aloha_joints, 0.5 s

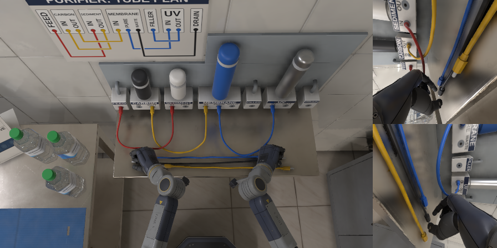R joints 13 13 -40 84 -47 -71 16, 523 -227 28, 8 -71 -70, 100 7 4, 10, tips 16 29 124, 15 65 126, 7 44 74, -10 40 66, -21 39 60. L joints 25 10 -41 85 -47 -66 14, 513 294 20, 1 71 -70, -100 -3 -4, 11, tips 15 -28 125, 15 -65 126, 6 -43 74, -10 -40 66, -21 -39 60. Torso joints 698. Base. Camera 253 106 1212, 32 0 -95, 0 -100 0
[0.433, 0.175, -0.715, 1.478, -0.814, -1.157, 0.240, 0.11, 0.015, -0.028, 0.125, 0.015, -0.065, 0.126, 0.006, -0.043, 0.074, -0.010, -0.040, 0.066, -0.021, -0.039, 0.060, 0.227, 0.219, -0.692, 1.458, -0.812, -1.235, 0.272, 0.11, 0.016, 0.029, 0.124, 0.015, 0.065, 0.126, 0.007, 0.044, 0.074, -0.010, 0.040, 0.066, -0.021, 0.039, 0.060, 0.698, 0.000, 0.000, 0.000]

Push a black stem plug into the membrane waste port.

[0.442, 0.126, -0.714, 1.499, -0.849, -1.140, 0.248, 0.11, 0.015, -0.029, 0.125, 0.015, -0.065, 0.125, 0.006, -0.043, 0.074, -0.010, -0.040, 0.066, -0.021, -0.039, 0.059, 0.221, 0.222, -0.693, 1.425, -0.820, -1.218, 0.300, 0.11, 0.016, 0.029, 0.124, 0.016, 0.065, 0.125, 0.007, 0.044, 0.074, -0.010, 0.040, 0.065, -0.021, 0.039, 0.060, 0.698, 0.000, 0.000, 0.000]
